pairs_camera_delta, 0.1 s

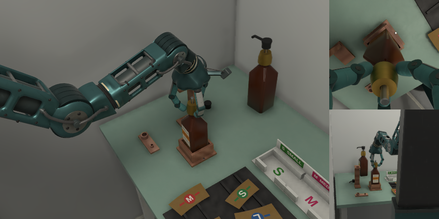R 79 -8 988, 10 73 68, -62 58 -53, 36, tips 0 -26 152, 23 13 152, -22 13 153. Base. Camera 872, -11 -72 -68

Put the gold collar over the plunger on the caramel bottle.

position x=+0 y=-1 z=-1 rotation rx=-4.9 ry=-14.5 rz=-12.0 grip=+5 thumb thumb_x=+0 thumb_y=-2 thumb_z=+0 index index_x=+1 index_y=+1 index_z=+0 middle middle_x=-2 middle_y=+1 middle_z=+0
